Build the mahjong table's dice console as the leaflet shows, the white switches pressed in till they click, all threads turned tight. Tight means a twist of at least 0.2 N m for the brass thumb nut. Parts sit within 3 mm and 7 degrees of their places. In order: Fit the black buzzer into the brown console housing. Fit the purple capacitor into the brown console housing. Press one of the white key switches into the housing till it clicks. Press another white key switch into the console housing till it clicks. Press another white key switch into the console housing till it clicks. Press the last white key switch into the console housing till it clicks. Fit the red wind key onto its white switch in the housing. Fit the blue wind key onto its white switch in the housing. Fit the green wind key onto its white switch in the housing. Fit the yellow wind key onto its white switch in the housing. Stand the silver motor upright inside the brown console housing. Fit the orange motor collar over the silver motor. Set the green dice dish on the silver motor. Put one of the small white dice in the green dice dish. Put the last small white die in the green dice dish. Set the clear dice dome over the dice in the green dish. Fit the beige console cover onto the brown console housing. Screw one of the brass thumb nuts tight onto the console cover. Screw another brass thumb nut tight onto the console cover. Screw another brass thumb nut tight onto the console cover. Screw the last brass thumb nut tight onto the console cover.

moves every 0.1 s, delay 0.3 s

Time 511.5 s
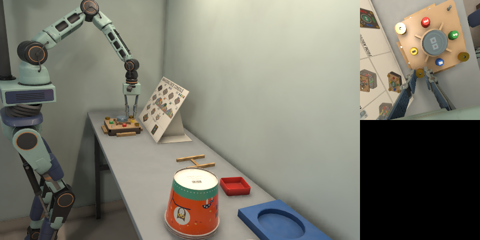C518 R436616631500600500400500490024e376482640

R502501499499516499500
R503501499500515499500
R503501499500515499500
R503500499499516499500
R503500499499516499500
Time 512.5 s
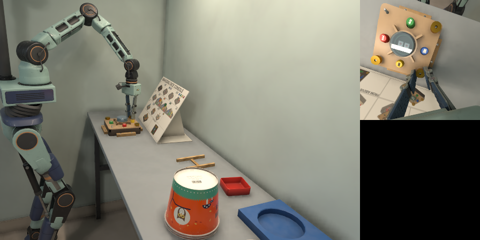C518 R435616631500600500423500563024e373486647

R504500498499516499500
R504500498499516499500
R504500498499516499500
R504500498499516499500
R504500497499516499500
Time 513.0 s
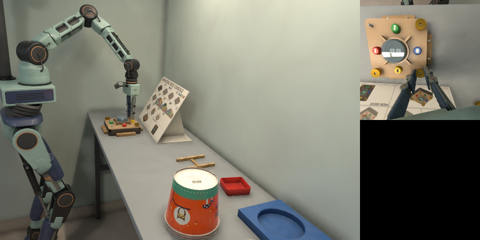C518 R435616631499600500445500583024e372488649

R504500497500516498500e497506506
R504500497499512498500e497505506
R504500497499508499500e499503503
R504500497499507499500
R500500500500499500500
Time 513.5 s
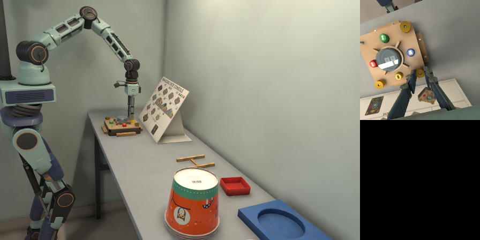C518 R435616631500600500468500595024e371491652

hold
hold
hold
hold
R500500499500505500500
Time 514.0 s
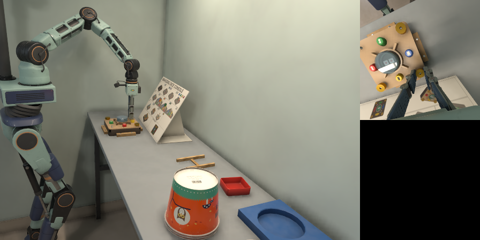C518 R435616631499600500471500596024e371491652

R500500499500512500500
R500500499500517500500
R500500499500518500500
R500500499499518500500
R500500499499519500500
R501500499499519500500
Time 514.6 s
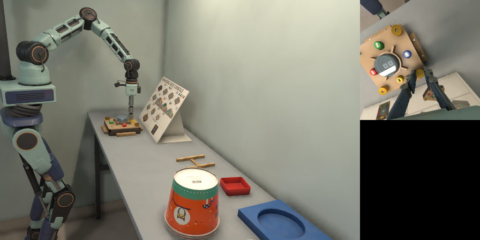C518 R435616631499600500487500599024e370492653

R500500499500517500500
R500500499500511500500
hold
hold
R500500499499501500510
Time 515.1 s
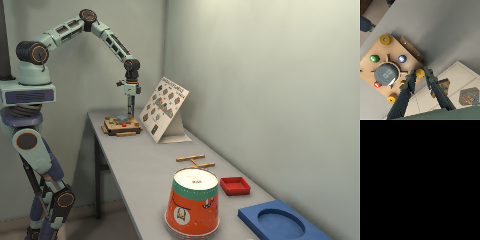C518 R435616631499600500517500599026e369494655

R500500499499501500507
hold
R499501501500500500500
R499499501500499500500
R500488504500494500500
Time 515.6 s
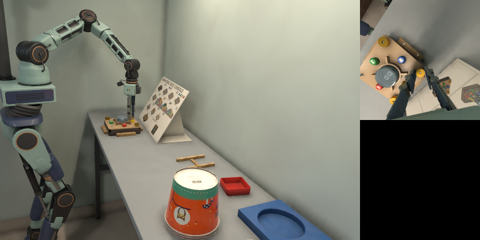C518 R435616631499600500518501598033e369494655

R502478508500486500508
R504478516500470500500
R506483525500455500500e494488496
R507487532500448500500e496491497
R507490535500446500500e498493496
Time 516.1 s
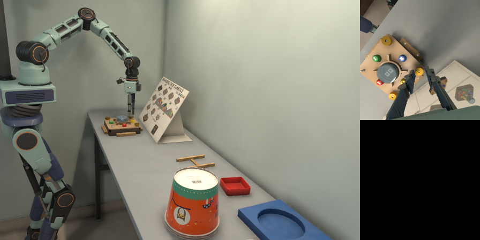C518 R436609634500600500495500600041e366489654

R507493537500446501500e501496496
R508495538501447501500e503499497
R508496539501447500500
R508498539501447500500
R508499540501448500500
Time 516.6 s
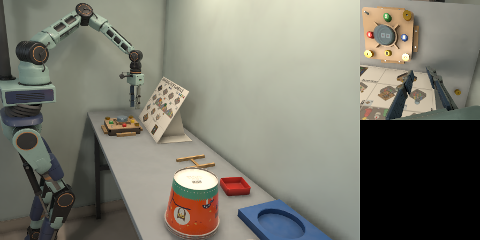C518 R439604651500600499419500558041e366486652

R509501541501447500500
R508502541501446500500
R508504539500447500500
R508506540501447500500
R508509539501447500500
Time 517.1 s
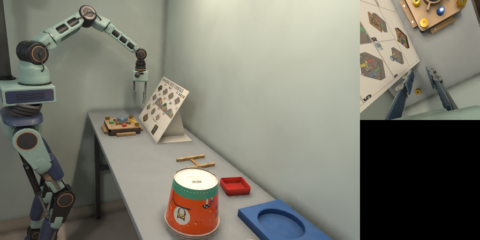C518 R443603673500600499407500463041e371491652

R508511538501447500500
R507515536501449500500
R507522531501454499500
R505527525501463499500
R503526514501479500500
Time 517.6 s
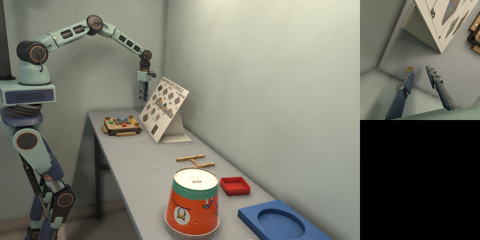C518 R447608694500600499481499402041e380505653

R501522505
R501513501
hold
hold
hold
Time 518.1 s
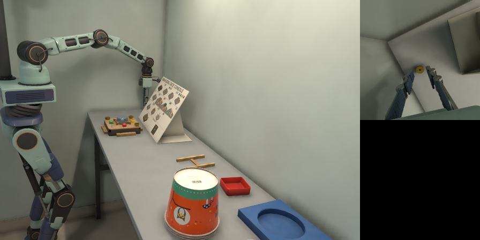C518 R449620703500600499526499403041e384518654

R499496500500484500500
R498493500500469500500
R498497500500469500500
R499506500500478500500
R499512500500488500500
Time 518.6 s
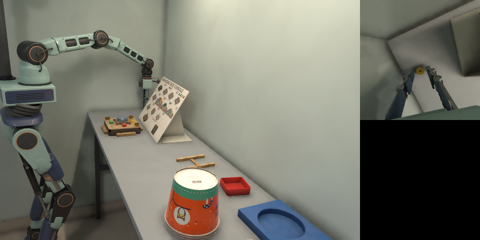C518 R449619703500600500541500409041e384516653

R500513499
R500512499
R500509500500501500479
R500505501
hold
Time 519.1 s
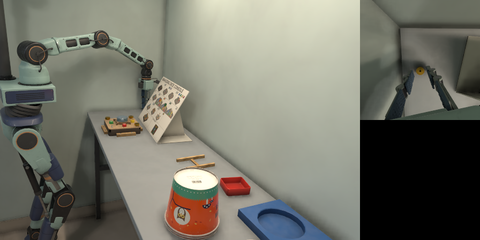C518 R448623703500600500564500423041e385519653

R500500500
hold
hold
R500498499500499500494
R498487494500494500500e494483500
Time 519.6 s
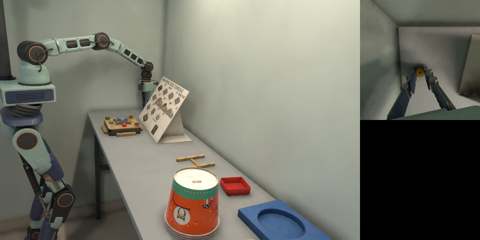C518 R448625703500600500563500423024e385520653

R496475486500487500500
R492471471500476500500
R488475457500465500500
R485480450499462500500
R484484450499464501500
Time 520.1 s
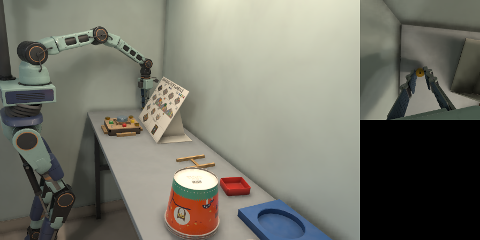C518 R447617696501600500578499437024e383507651

R484488449499466501500
R485488448499467501500
R485488448499467501500
R485490448499467501500
R485491447499467501500
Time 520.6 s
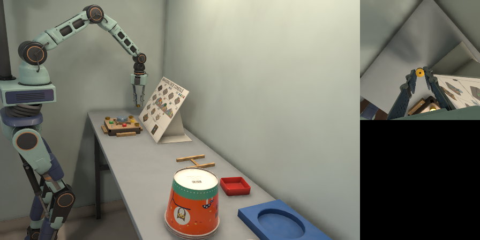C518 R438608666501600501600499505024e382482633

R485491448499468501500
R485492448499468500500
R485493448499469500500
R485493448500468501500
R485494448500468501500
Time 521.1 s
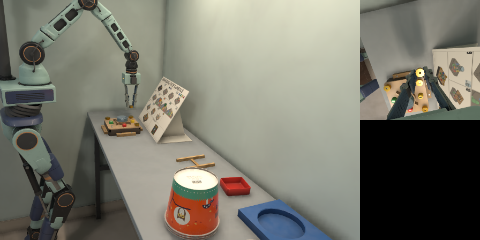C518 R431604640501600500582500557024e380468612

R485495448499468501500
R484496447499466500500
R485498447500465500500
R485501448500466501500
R485505450499465501500
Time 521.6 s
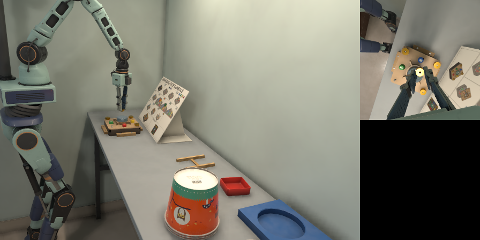C518 R423601609501600499529500596024e375461592

R487509456499468500500e496504459
R491515471500480500500e504509465
R497518487500493500500e511512481
R499513497
R500504500
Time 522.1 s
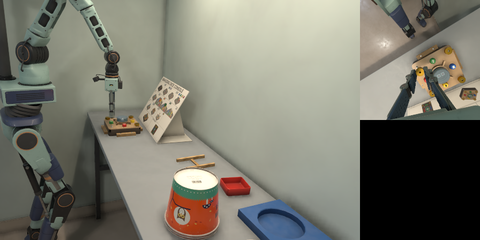C518 R417606587500600500479500598024e373461571

hold
hold
hold
hold
hold
R500501500
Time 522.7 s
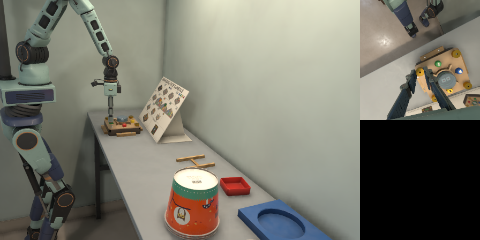C518 R417608587500600499479501598024e375463570

R501503500
R502505500e504505494
R502505500e504506492
R501505500
R501504500
R501505500
R501505500
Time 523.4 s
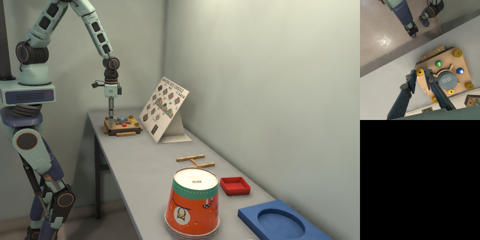C518 R417610587500600499479501598024e377465568

R501505501
R501505501
R501507500
R501509500
R500509501
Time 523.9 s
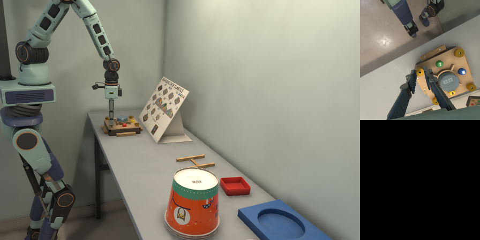C518 R418612587500600498479502598025e379466569

R500509501
R500509501
R501507501
hold
hold
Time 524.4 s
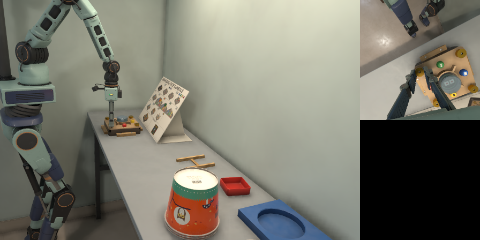C518 R418615587501600499479501598025e381468569

R500502500500523500500
R500502500500547500500
R500502500500556500500
R500502500500556500500
R500502500500557500500
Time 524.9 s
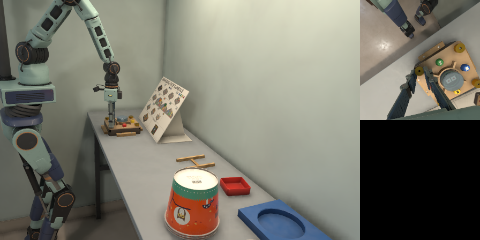C518 R418615587500600499522501598024e381467572

R501502500500557500500
R501502499500558500500
R501502499499557500500
R501503499499557500500
R501503499499558500500
